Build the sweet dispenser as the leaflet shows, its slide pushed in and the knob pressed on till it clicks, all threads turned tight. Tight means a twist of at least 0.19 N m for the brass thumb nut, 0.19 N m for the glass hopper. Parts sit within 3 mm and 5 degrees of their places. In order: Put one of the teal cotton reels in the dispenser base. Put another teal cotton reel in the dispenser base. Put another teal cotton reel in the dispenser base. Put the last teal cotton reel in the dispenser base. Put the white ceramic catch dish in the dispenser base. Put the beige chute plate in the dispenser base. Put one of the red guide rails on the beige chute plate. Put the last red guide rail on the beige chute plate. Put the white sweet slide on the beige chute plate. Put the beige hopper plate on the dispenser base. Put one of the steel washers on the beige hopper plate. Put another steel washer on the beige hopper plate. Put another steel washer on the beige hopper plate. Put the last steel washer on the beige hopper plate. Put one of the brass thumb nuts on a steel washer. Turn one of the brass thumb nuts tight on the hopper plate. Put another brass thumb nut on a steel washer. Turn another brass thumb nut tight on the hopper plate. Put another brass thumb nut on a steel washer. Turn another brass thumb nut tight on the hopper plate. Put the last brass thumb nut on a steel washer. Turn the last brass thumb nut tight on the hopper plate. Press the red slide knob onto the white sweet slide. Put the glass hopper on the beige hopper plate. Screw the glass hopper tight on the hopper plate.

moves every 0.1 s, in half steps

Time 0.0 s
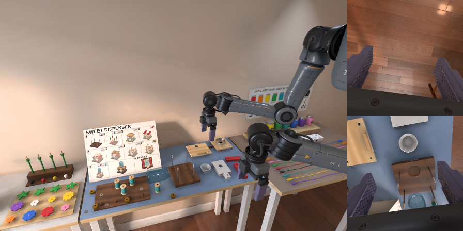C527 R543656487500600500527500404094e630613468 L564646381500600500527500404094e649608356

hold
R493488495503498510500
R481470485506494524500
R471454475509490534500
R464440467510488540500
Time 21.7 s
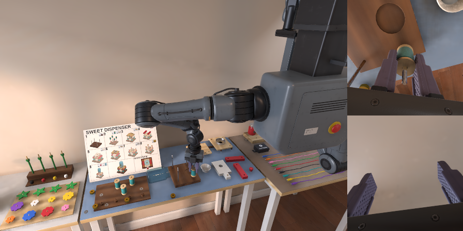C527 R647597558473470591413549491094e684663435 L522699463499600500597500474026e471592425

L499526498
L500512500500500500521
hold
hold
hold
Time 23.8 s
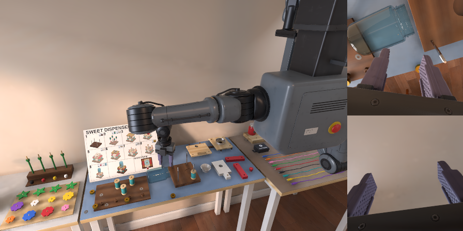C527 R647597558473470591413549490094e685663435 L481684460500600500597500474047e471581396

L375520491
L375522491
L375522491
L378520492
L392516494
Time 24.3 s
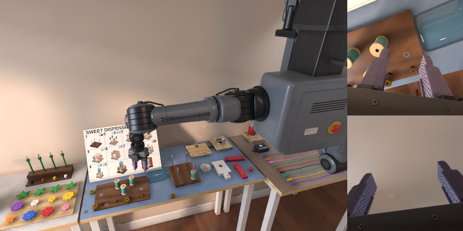C527 R647597558473469591413549491094e684663435 L447690457500600500597500474047e471582398

L411518495
L444524498
L474530498
L491520500
hold
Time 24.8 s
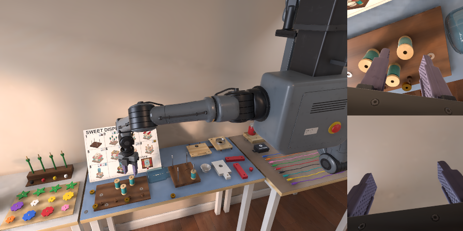C527 R647597558473469591413549491094e684663435 L436695457500600500597500474047e470584405

L500500500
hold
L502504499
L502520499
L500536500502500499500
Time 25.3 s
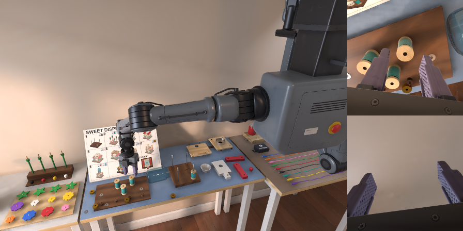C527 R647597558473469591413549491094e684663435 L436698456500600500597500474047e470585406

L500534500
L499524498
L498518501
L500518500
L500520500
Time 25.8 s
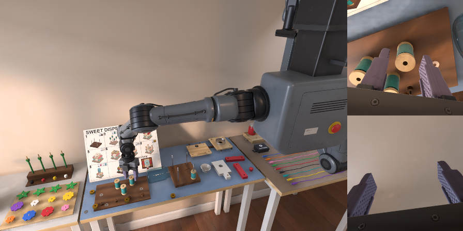C527 R647597558473469591413549491094e684663435 L436705456500600501597500474047e470588409

L500518500
L500510500
L500504500
hold
L500500500500500500471
hold
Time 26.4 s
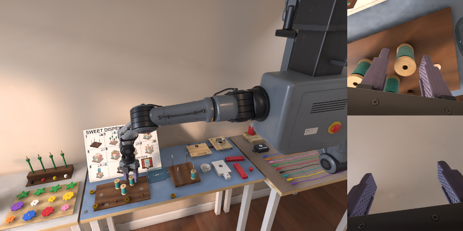C527 R647597558473469591413549491094e684663435 L436707456500600500597500474047e470589410

hold
hold
hold
hold
hold
hold
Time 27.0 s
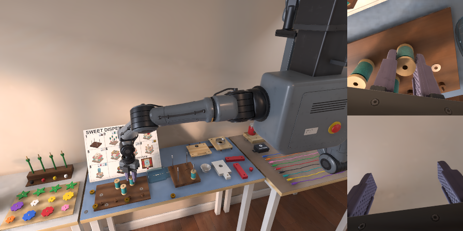C527 R647597558473469591413549491094e684663435 L436707456500600501597500474027e470589410

L500474500
L500448500
L503428501
L512418505
L537424514
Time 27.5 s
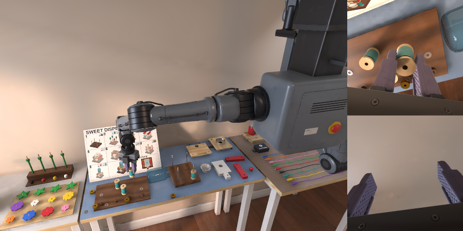C527 R647597558473469591413549491094e684663435 L438690457499600501597501474027e470583403

L564438527
L588458537
L603472545
L611478547
L614478548
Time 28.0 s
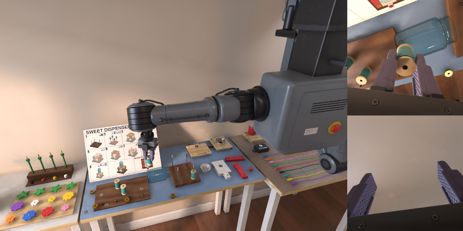C527 R647597558473469591413549491094e684663435 L464680468499600501597501474027e470581401

L614478548
L614480548
L614478548
L614478548e498506573
L612478549
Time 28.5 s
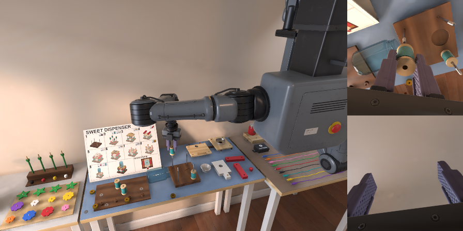C527 R647597558473469591413549491094e684663435 L496674482499600501597501474027e469584415

L606480546
L589492536e512498582
L567504528e512492566
L536520517e509492543
L516534505
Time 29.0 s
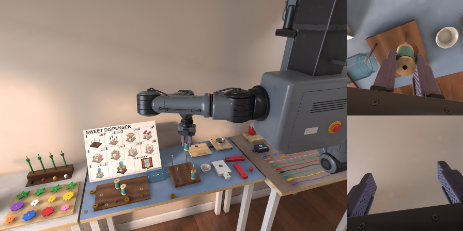C527 R647597558473469591413549491094e684663435 L514675490500600500597500474027e472583434

L503524501
hold
hold
hold
L499506498
L498510496
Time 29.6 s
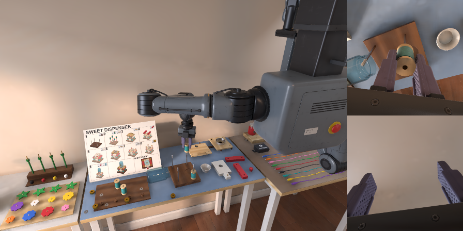C527 R647597558473469591413549491094e684663435 L514677490500600501597500474027e472584435

L501512497
L500510500
L500506500
hold
hold
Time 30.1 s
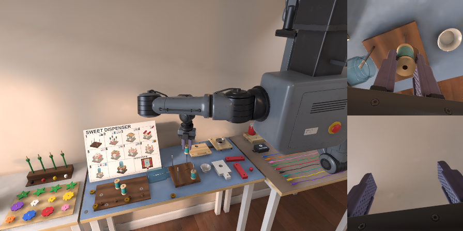C527 R647597558473469591413549491094e684663435 L514679489500600501597500474027e472585435

hold
L500518500
L500538500
L500552500
L500558500
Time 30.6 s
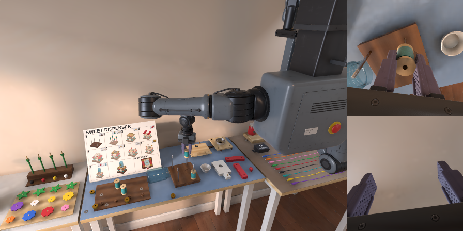C527 R647597558473469591413549491094e684663435 L514688489500600500597500474027e473588436

L500562500
L500560500
L500552500
L500542500
L500526500
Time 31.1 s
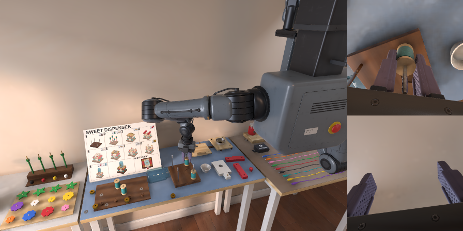C527 R647597558473469591413549491094e684663435 L514703489500600500597500474027e475594439

L500512500500500500520
hold
hold
hold
hold
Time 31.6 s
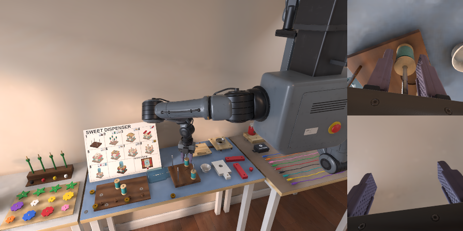C527 R647597558473469591413549491094e684663435 L514703489500600500597500474045e475595440

hold
hold
hold
L500474500
L498444501e490468490
L496422500
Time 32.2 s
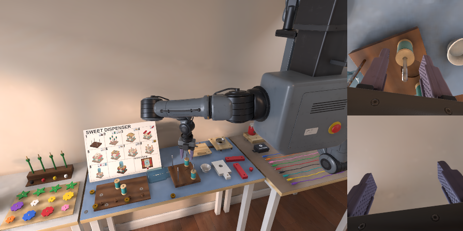C527 R647597558473470591413549491094e684663435 L514695489500600501597500474047e474592439

L494412497
L476418485
L450436470
L419472455
L400506444
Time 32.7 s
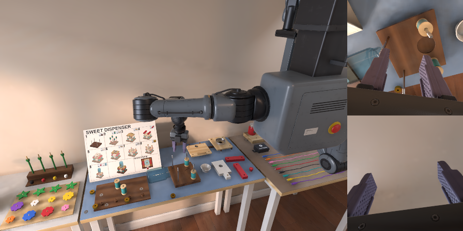C527 R647597558473469591413549490094e685663435 L500680482500600501597500474047e470584424

L392522437
L389524437
L387524436
L387524436
L387524437
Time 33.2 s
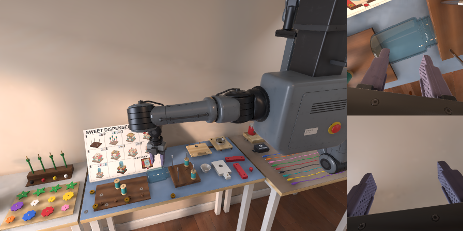C527 R647597558473470591413549490094e685663435 L470687464500600500597500474047e470582401

L387522437
L387522437
L387524437
L390524438
L396522440
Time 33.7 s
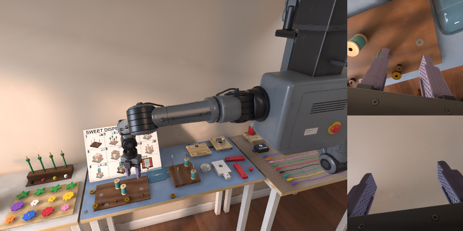C527 R647597558473470591413549490094e684663435 L439693447500600500597500474047e471581395

L416516452
L442512467
L471506484
L491502496
hold
hold
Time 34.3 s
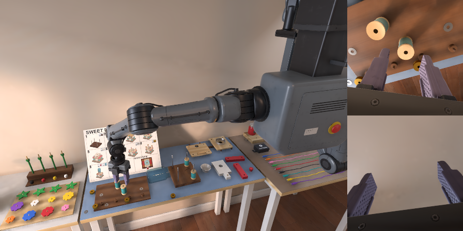C527 R647597558473469591413549491094e684663435 L428695441500600500597500474047e471582397

L503520501
L502536499
L503534501
L500524500
L500520500
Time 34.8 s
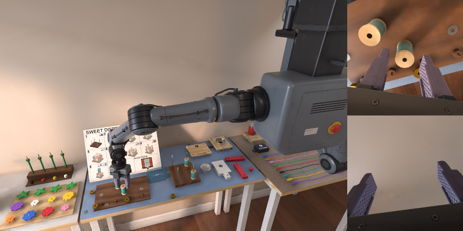C527 R647597558473469591413549491094e684663435 L429702440500600500597500474047e470585401

L500518500
L500520500
L500518500
L500510500
hold
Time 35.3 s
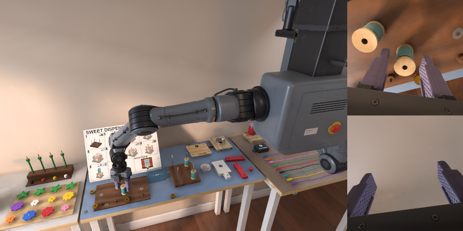C527 R647597558473469591413549491094e684663435 L428707441500600500597500474047e470586403

L500500500
L500500500498500501471
hold
hold
hold
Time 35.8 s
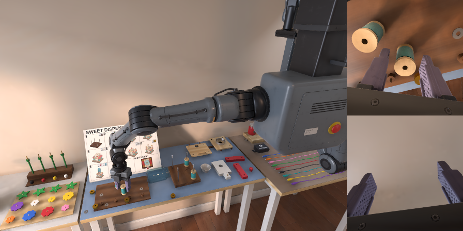C527 R647597558473469591413549491094e684663435 L428707440500600499597500474042e470586403

hold
hold
hold
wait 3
L500472500
L503444501
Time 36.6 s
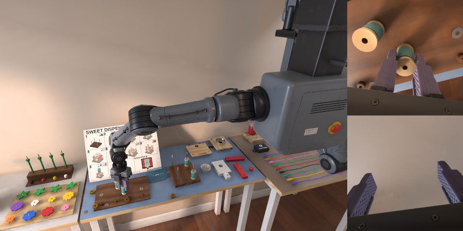C527 R647597558473469591413549491094e684663435 L429704441500600500597500474027e470585402

L514432501
L533436507
L565450515
L594466520
L615470525
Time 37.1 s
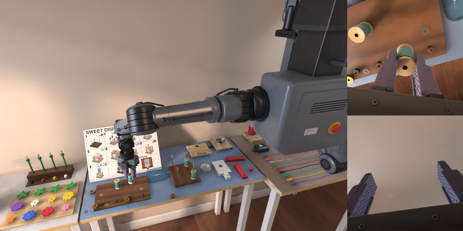C527 R647597558473469591413549491094e684663435 L442689443499600499597501474027e472579390

L623468527e506494469
L628466527e507500478
L628466527
L628468527
L625468526
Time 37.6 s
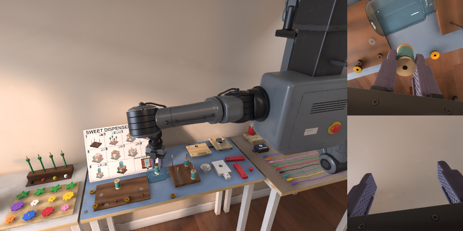C527 R647597558473469591413549491094e684663435 L477680451499600500597501474027e474578386

L616470527
L601476523
L569494515
L539510509
L517512502
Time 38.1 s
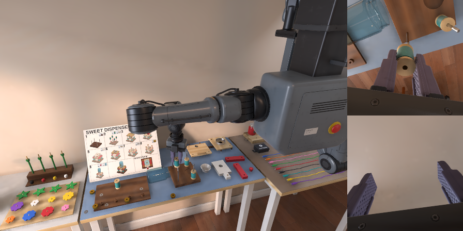C527 R647597558473469591413549491094e684663435 L500676456499600499597500474027e471580395

hold
hold
hold
L500506500
L500512500
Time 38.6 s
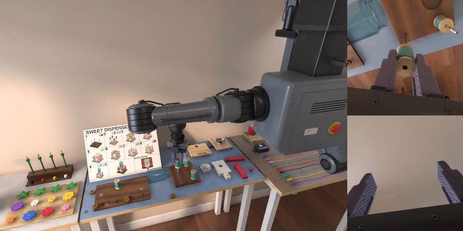C527 R647597558473469591413549491094e684663435 L500678456500600499597500474027e471580396

L500512500
L501510502
hold
hold
hold
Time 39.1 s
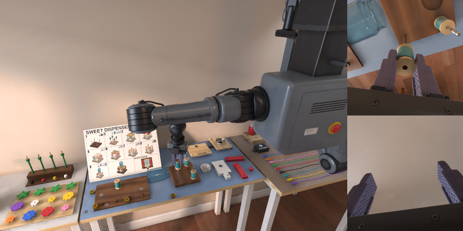C527 R647597558473469591413549491094e684663435 L500679456500600499597500474027e471581397

L499518498
L500540500
L500552500500502500500
L500558500
L500560500
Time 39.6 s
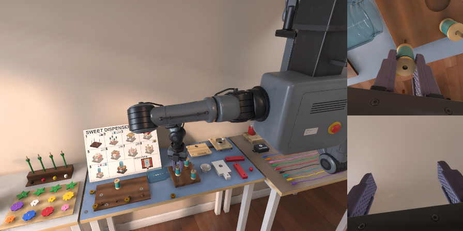C527 R647597558473469591413549491094e684663435 L500692456500600499596500473027e470583401

L500560500
L500552500
L500542500
L500526500
L500512500500500500520
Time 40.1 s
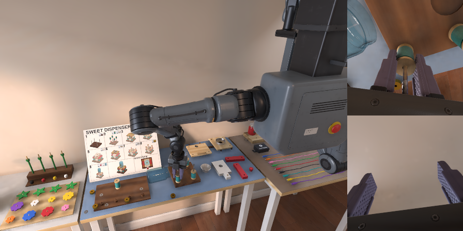C527 R647597558473469591413549491094e684663435 L500703456500600499596500473027e470588406

hold
hold
hold
hold
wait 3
L500474500
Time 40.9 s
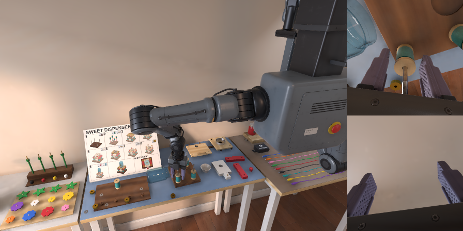C527 R647597558473469591413549491094e684663435 L500703456500600499596500473047e470588407

L500444500
L499422498
L495414498
L471420497
L442438497
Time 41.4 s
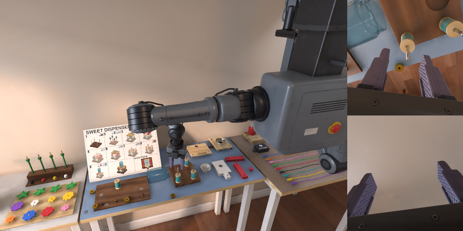C527 R647597558473469591413549491094e684663435 L498683456499600500596500473047e471581397

Re500500500 L411474495e509488457
L387508492
L378524492
L374528490
L372528493
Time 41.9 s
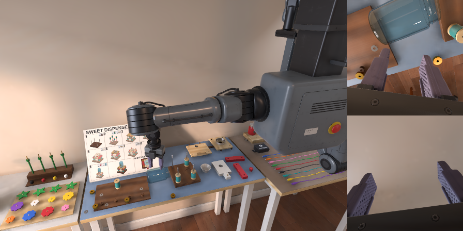C527 R647597558473470591413549490094e685663435 L468684454500600499596500473047e472579391

L372528493
L374528492503500501500
L373528491
L374528490
L382526495
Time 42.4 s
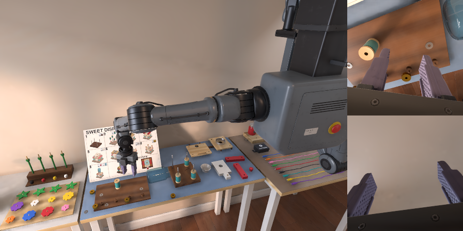C527 R647597558473470591413549491094e684663435 L433692451500600500596500473047e470583401

L407520495
L435514496
L467510497
hold
hold
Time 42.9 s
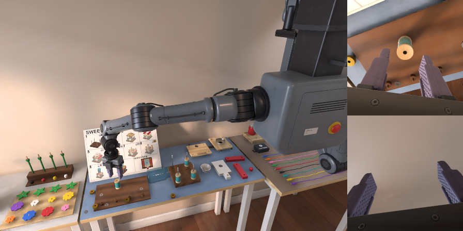C527 R647597558473469591413549491094e684663435 L418695451500600500596500473047e470589412

L500500500
L498502501
L500518500
L502534499
L502534499e500510518
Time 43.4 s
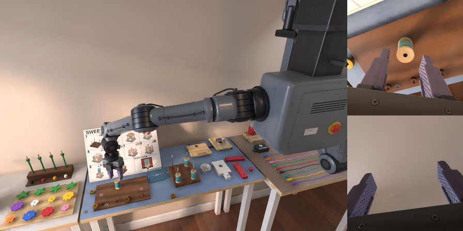C527 R647597558473469591413549491094e684663435 L418699450500600500596500473047e470591414

L500526500
L498520501
L499520498
L500518500
L501518502
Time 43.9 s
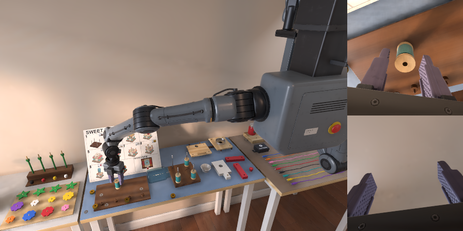C527 R647597558473469591413549491094e684663435 L418705450500600500596500473047e470593417

L500510500
L500504500
hold
L500500500500500500471
hold
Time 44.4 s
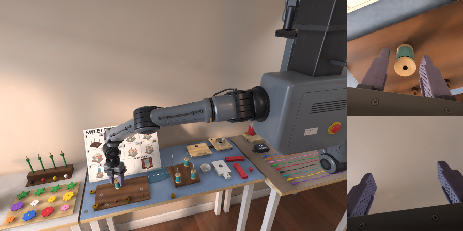C527 R647597558473469591413549491094e684663435 L418707451500600500596500473047e471594418

hold
hold
hold
hold
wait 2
L500474500
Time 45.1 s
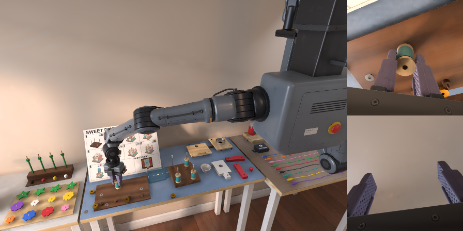C527 R647597558473469591413549491094e684663435 L418707450500600500596500473027e471594418

L503448501
L509434504
L524436512
L553452524
L579468533
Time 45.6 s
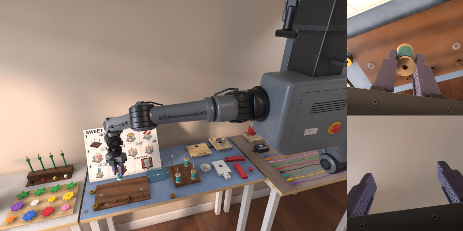C527 R647597558473469591413549491094e685663435 L424691453499600500596501473027e470585407

L599474542
L611472547
L613470551
L613472551
L615472550
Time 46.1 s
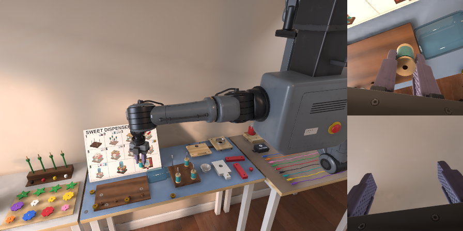C527 R647597558473469591413549491094e684663435 L453684466499600500596501473027e470582402

L615472550
L614472548
L612472549
L603474545e496502552
L588480537
